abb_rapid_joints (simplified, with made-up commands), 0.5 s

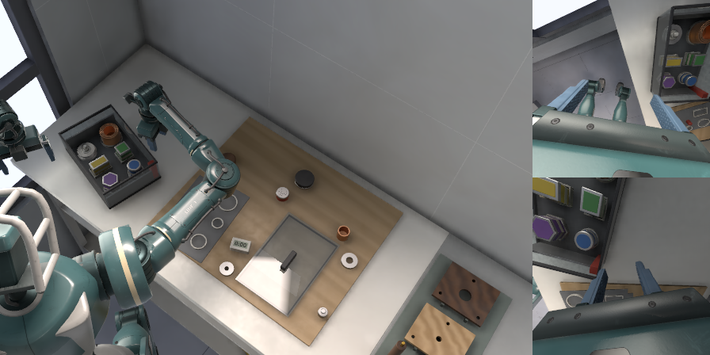R joints 76 62 -66 88 83 -100 -23, 490 -388 923, 1 1 -100, 74 -68 1, 50. L joints 108 5 -91 75 -73 95 -109, 463 -42 1028, 0 0 -100, 0 -100 0, 110. Torso joints 336. Base. Camera -528 -288 2386, 46 -21 -86, -36 -93 3
T_ROB_R: MoveAbsJ [75.7,61.7,-66.4,88.1,82.7,-99.8,-22.9], v10, fine, tool0;
T_ROB_R: g_MoveTo 50.4;
T_ROB_L: MoveAbsJ [107.7,4.6,-91.1,74.7,-73.0,94.8,-109.3], v10, fine, tool0;
T_ROB_L: g_MoveTo 110.0;
Set_torso [335.8];
Set_base [0.0,0.0,0.0];

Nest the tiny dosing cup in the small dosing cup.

T_ROB_R: MoveAbsJ [68.8,83.4,-64.1,99.1,88.5,-94.8,-29.3], v300, fine, tool0;
Set_base [-0.1,-0.1,0.0];
